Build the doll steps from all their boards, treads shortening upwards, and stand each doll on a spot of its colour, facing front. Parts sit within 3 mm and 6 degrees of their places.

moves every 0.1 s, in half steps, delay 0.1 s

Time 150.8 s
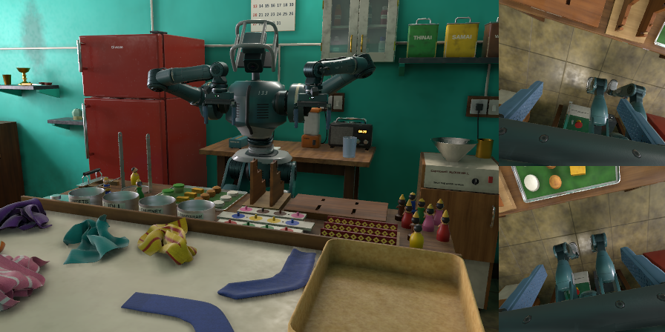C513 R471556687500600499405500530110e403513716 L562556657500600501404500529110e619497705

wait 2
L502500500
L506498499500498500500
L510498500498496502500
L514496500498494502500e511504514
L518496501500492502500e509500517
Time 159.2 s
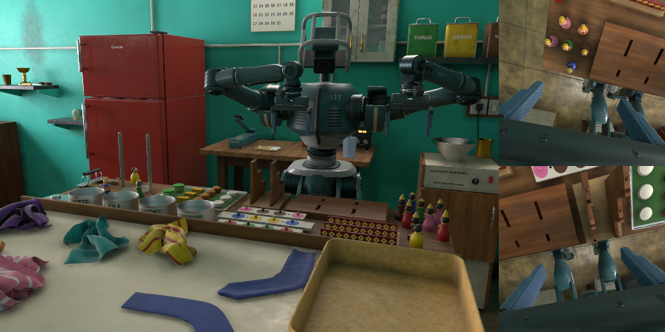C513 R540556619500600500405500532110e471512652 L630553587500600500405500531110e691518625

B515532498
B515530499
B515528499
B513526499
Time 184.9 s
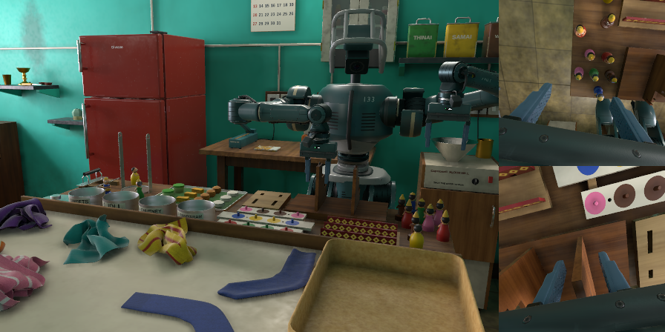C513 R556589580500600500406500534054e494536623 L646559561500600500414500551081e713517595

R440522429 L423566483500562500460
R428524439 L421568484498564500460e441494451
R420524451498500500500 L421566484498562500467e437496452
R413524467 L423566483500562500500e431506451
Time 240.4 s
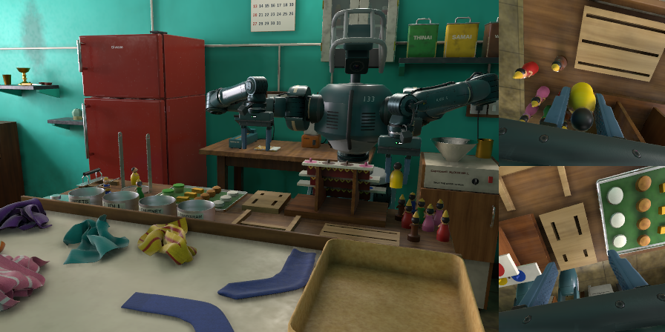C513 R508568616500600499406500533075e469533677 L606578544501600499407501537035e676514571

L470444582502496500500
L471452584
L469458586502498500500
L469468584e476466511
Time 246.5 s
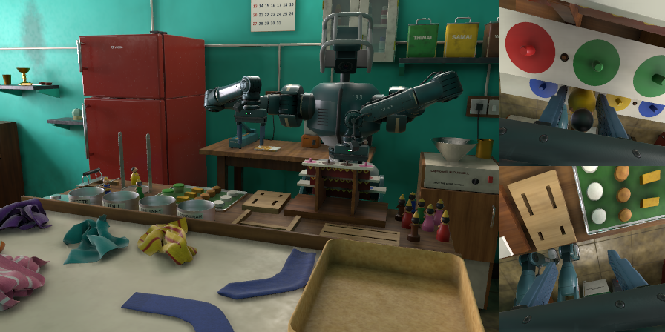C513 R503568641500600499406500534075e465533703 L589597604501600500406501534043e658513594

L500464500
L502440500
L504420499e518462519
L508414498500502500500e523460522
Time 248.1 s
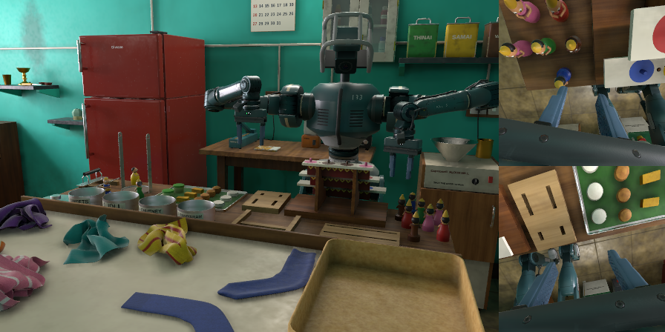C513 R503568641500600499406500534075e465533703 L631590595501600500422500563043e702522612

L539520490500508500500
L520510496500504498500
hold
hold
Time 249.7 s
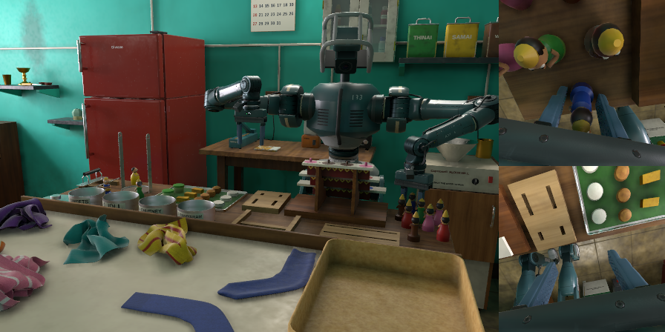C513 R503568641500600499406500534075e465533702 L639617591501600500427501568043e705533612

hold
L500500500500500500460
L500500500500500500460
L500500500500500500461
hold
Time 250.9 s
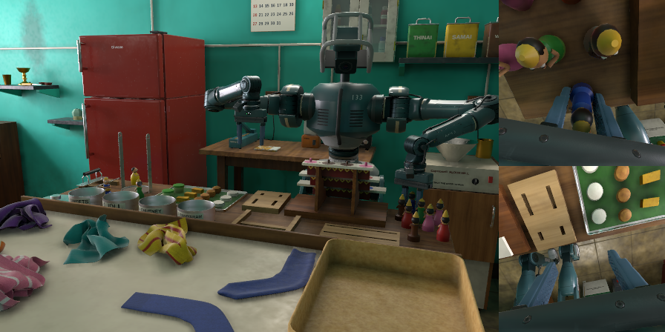C513 R503568641500600499406500534075e465533702 L639615591501600500427501568034e705533612

L483450506500494500500
L473436508500492500500
L463426510500488500500
L450426513500482500500
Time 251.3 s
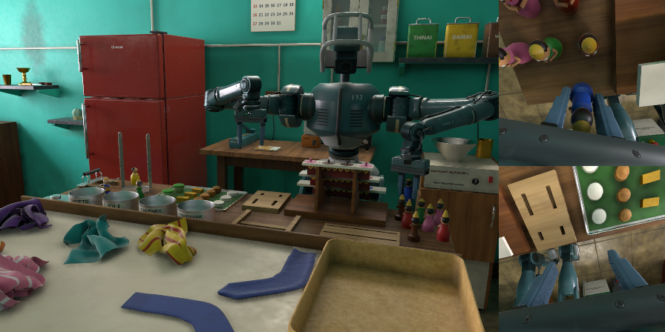C513 R503568641500600499406500534075e465533702 L634603593501600500423501564034e704530612

L435434514500478500500e452460467
L422452518502476500500e434456459
L412470521502472500500e421460455
L414492520500472502500
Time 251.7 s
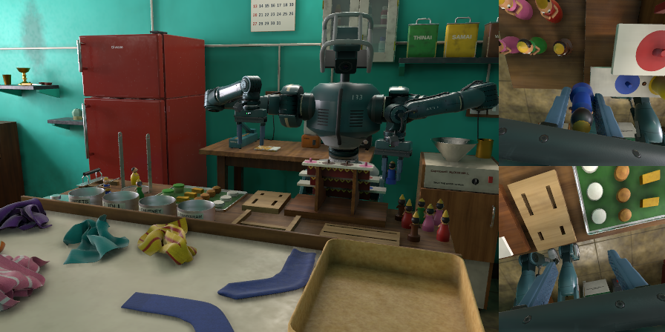C513 R503568641500600499406500534075e465533702 L619590596502600500413501550034e694521605

L420508519500474502500
L441514512500480502500
L463512508500488500500
L484506503500494500500
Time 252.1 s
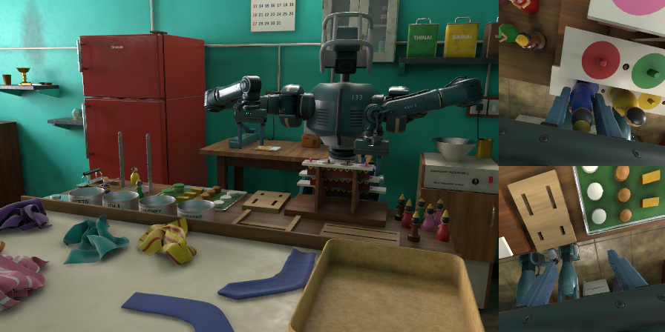C513 R503569641500600499406500534075e465533702 L604592599501600500406501534034e677518597

L496502501
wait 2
L500500500
hold
L500502500498500500500
L500504500
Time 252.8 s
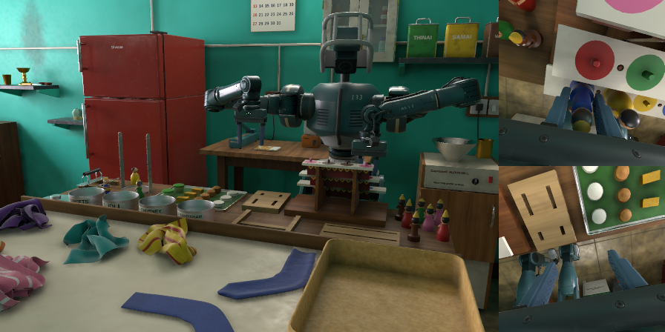C513 R503568641500600499406500534075e465533702 L603592600501600500405501532034e675518596

L500508500
L500510500
L500512500
L500512500
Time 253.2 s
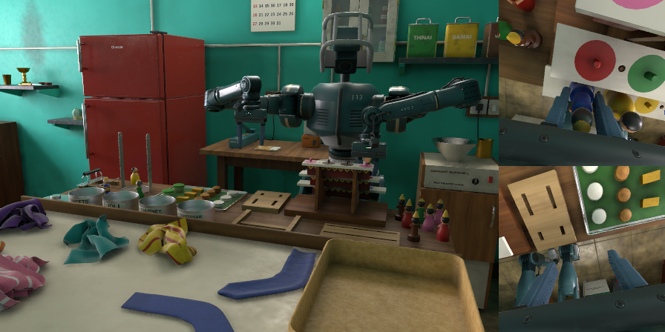C513 R503568641500600499406500534075e465533702 L602594600501600500405501532034e674519596

L500510500
L500510500
hold
hold
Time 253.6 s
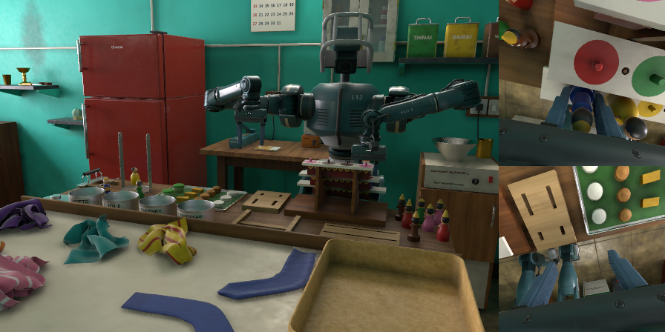C513 R503568641500600499406500534075e465533702 L603596600501600500405501532034e674520596

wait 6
L500500498500500500510
L500500498500500500508
hold
hold
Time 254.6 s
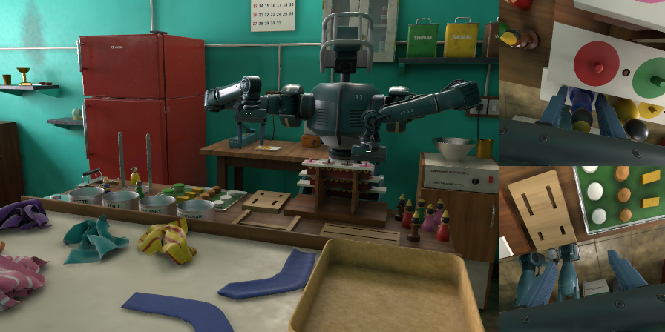C513 R503568641500600499406500534075e465533702 L602596599501600500405501532043e674520596

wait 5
L500500502
hold
hold
R487494495 L500486500
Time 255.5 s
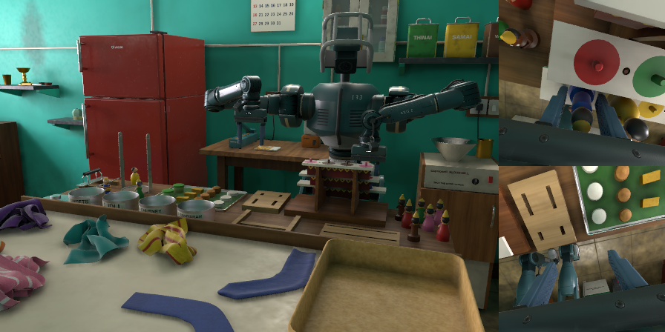C513 R503568641500600499406500534075e465533702 L603596600501600500405501532042e674520596

R472486485 L500466500500500500503
R452478477 L500440500
R434470469 L498420500500502500500
R423464463 L493412504500506500500
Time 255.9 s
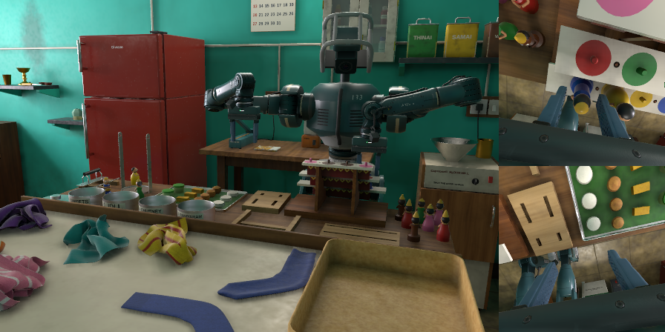C513 R495565637500600499406500534075e465533702 L602587600501600499405501533045e675517597

R418462460 L482416510500514500500e488458511
R420464462 L459440519500528500500
R427468466 L438468527500542500500
R445476473 L422492535502554500500
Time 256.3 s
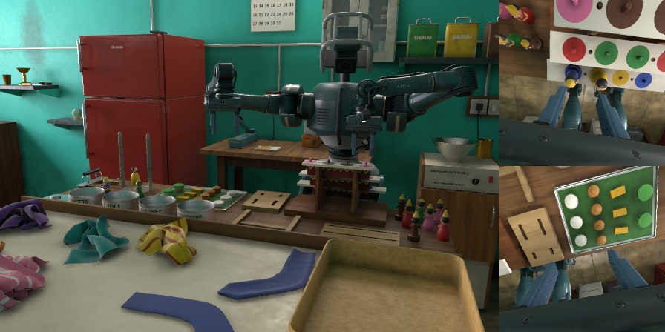C513 R478557629500600499406501534075e465531698 L596571603500600499412501547045e672509598

R463482481 L410504539500562500500
R482492492 L407512542500562500500e396502491
L407514542500564500500e395506498
R500500500 L405514543500564500500e396512503
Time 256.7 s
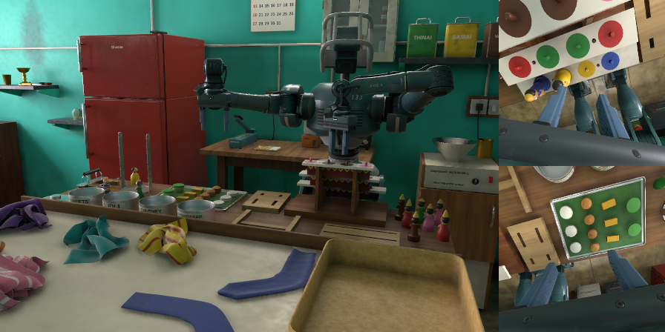C513 R471554625500600499406500533075e466529694 L576572611501600500442501582045e652509595

L406514540500564500500e400518509
L412514539500560500500e407520514
L422512535500554502500e422520517
L440510527500542502500e440516517
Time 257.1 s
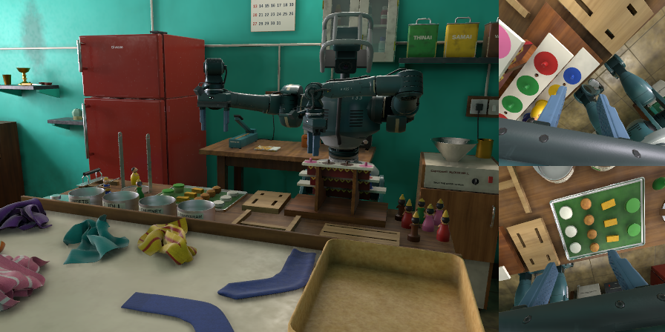C513 R471553625500600499406500533075e466529694 L556575620501600499486501599045e629512597

L461506517500528502500e462510512
L481502508
L495500503500502500500
L500500500500500500500
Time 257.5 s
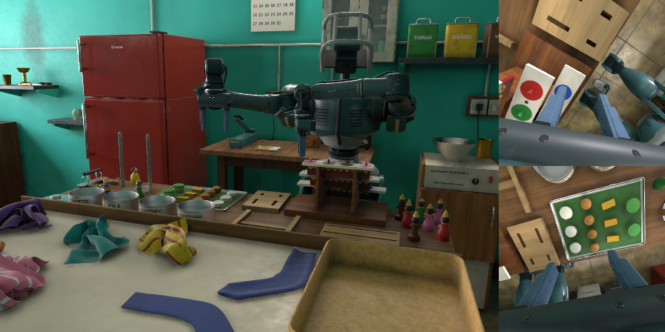C513 R471553625500600499406500533075e466529694 L549576623501600500503500600045e620515600

hold
hold
hold
hold
B500498500
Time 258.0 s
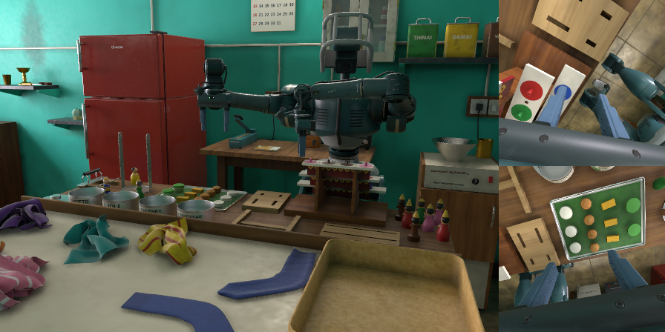C513 R471553625500600499406500533075e466529694 L549576623501600500503500600045e620515600

B500496500
B500494500
B500492500
B500490500
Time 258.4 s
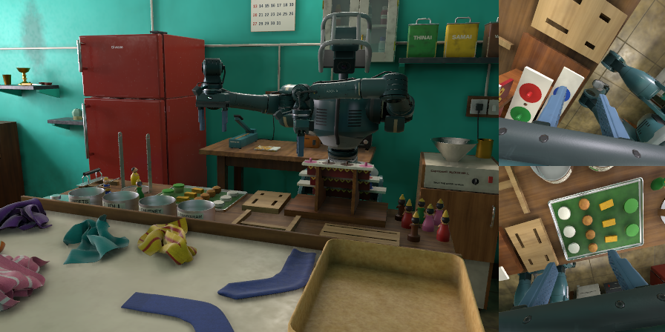C513 R469553626500600499406500533075e464529694 L547576624501600500503500600045e618515600

B500488500
B500486500
B500484500
B500482500
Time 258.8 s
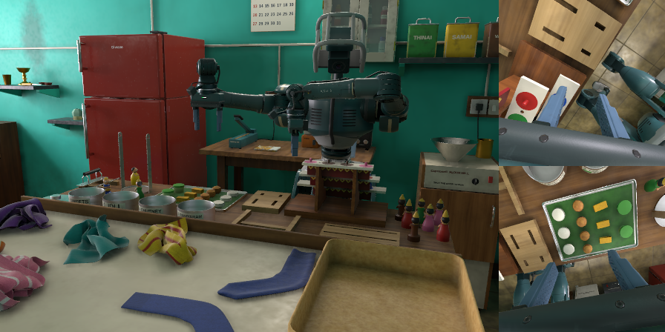C513 R464553628500600499406500533075e459529696 L542576626501600500503500600045e614515602

B500481500
B500480500
B500478499
B500475499
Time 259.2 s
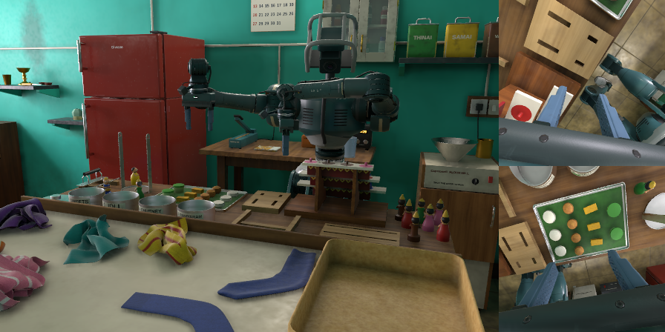C513 R456553631500600499406500533075e452529699 L533576628501600500503500600045e606515605

B500474500
B500473500
B500471500
B500469500
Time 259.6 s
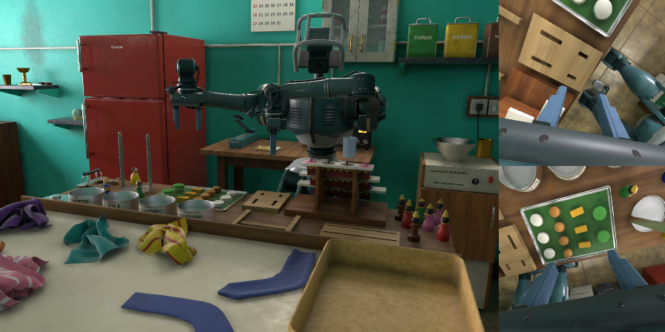C513 R445553635500600499406500534075e441529703 L522576632501600500503500600045e595515608

B500468500
B500468500
B500466500
B500465499
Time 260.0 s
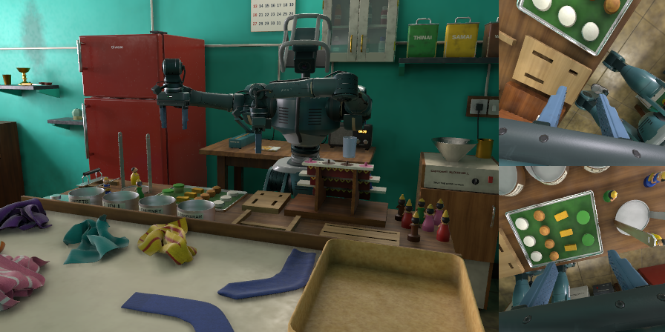C513 R431553639500600499406500534075e428529707 L509576637501600500503500600045e581515613

B499464499
B499463500
B500462500
B500462500
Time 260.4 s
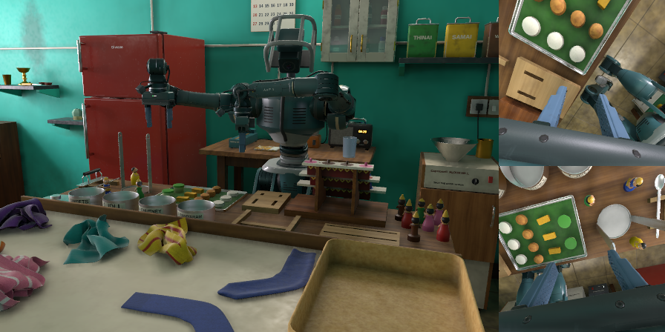C513 R416553645500600499406500534075e413529713 L494576643501600500504500600045e566515618

B500461500
B500461500
B500460499
B500460499
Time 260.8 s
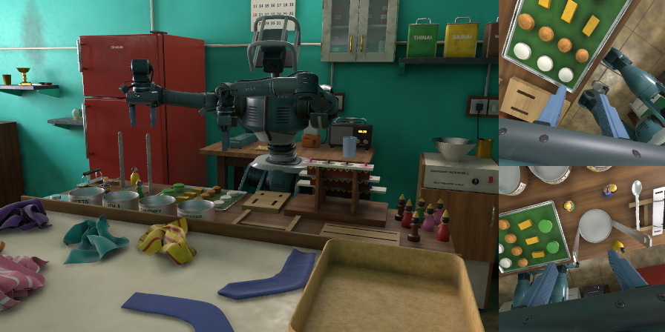C513 R399553651500600499406500534075e396529718 L477576648501600500504500600045e550515624

B500460500
B500460500
B500460500
B500461500
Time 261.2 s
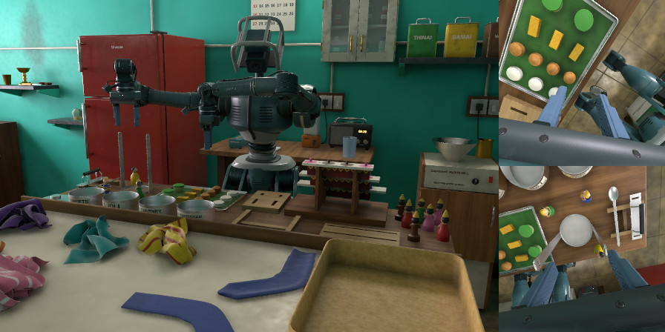C513 R382553657500600499406500534075e380529725 L460576654501600500504500600045e533515630

B500461500
B500461499
B500461499
B500461500
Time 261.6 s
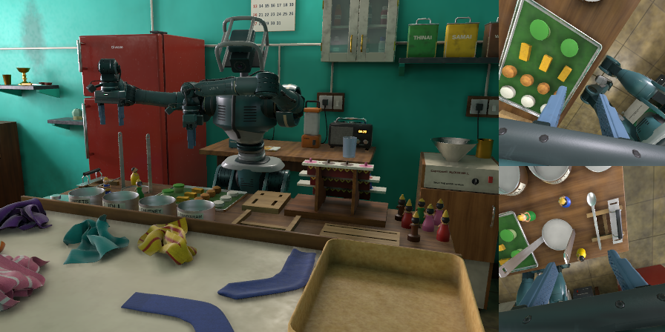C513 R366553663500600499406500534075e363529730 L444576660501600500504500600045e517515636

B500462500
B500464500
B500464500
B500465500
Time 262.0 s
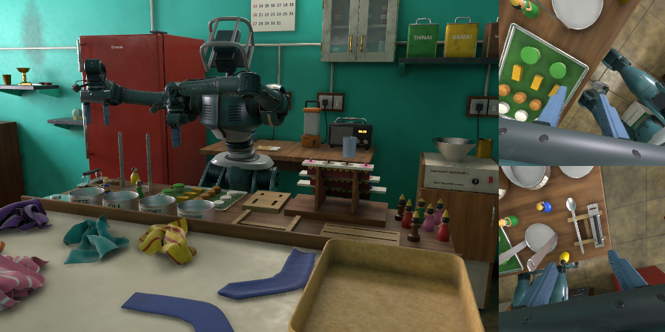C513 R350553668500600499406500534075e347529736 L428576666501600500504500600045e501515641

B500466499
B500467499
B500468500
B500470500
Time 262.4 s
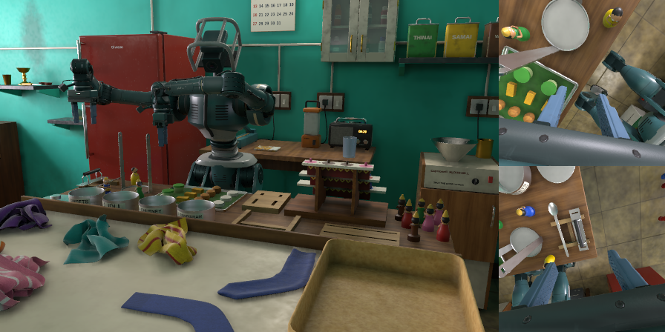C513 R336553674500600499406500534075e333529742 L414576671501600500504500600045e486515646

B499471500
B499472500
B500473500
B500476500
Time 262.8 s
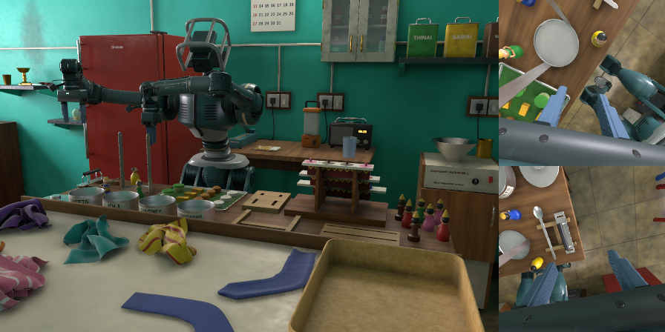C513 R324553678500600499406500534075e321529746 L402576676501600500504500600045e474515651

B500477500
B500478500
B500480499
B500483499
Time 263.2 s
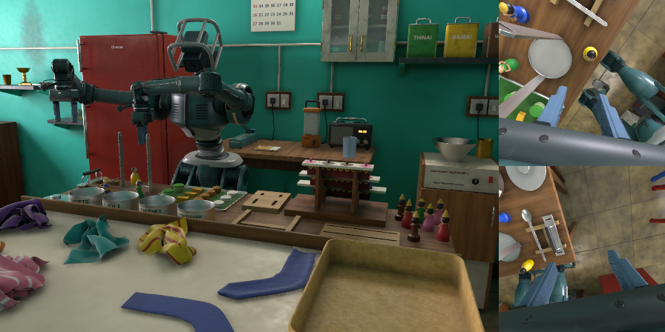C513 R314554682500600499406500534075e311529750 L392576679501600500504500600045e464515654

B500484500
B500486500
B500488500
B500490500
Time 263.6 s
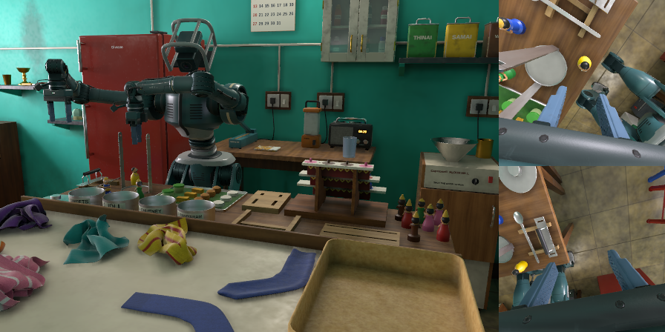C513 R308554684500600499406500534075e304529752 L386576681501600500504500600045e457515657

B500492500
B500494500
B500496500
B500497500
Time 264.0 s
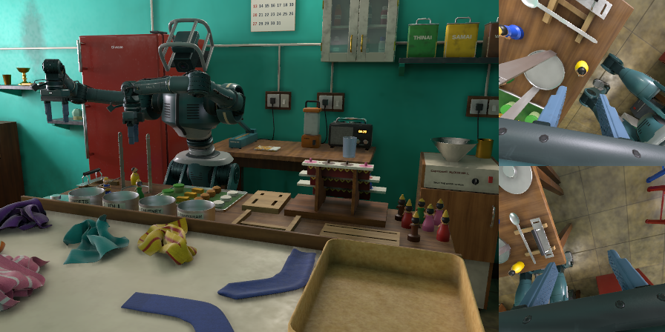C513 R305554685500600499406500534075e301529753 L383576682501600500504500600045e454515658

hold
hold
hold
L502518500
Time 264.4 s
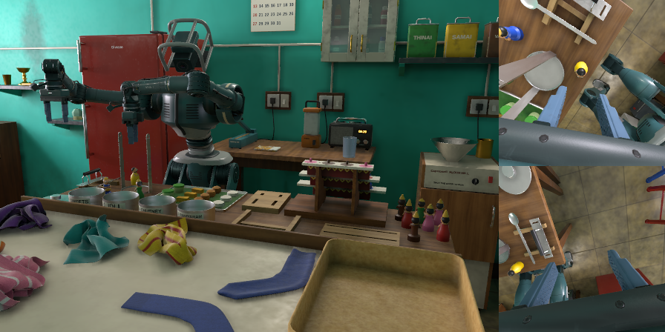C513 R305553685500600499406500534075e300529754 L382576682501600500504500600045e453515658

L504540499500498500500
L505562497500496500500
L507576496500496500500
L508566498500496500500
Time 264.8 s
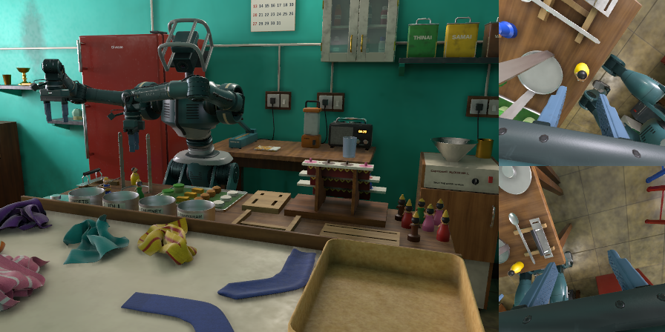C513 R305553685500600499406500534075e300529754 L383586682501600500502500600045e453519657

L506548499e501518496
L504524499
hold
L500500500
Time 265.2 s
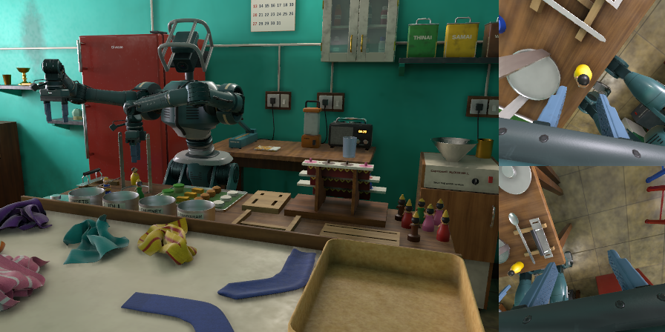C513 R305553685500600499406500534075e300530754 L384595682501600500501500600045e453524656

hold
L498502498
L492516500
L488534501500498500500
L490556502
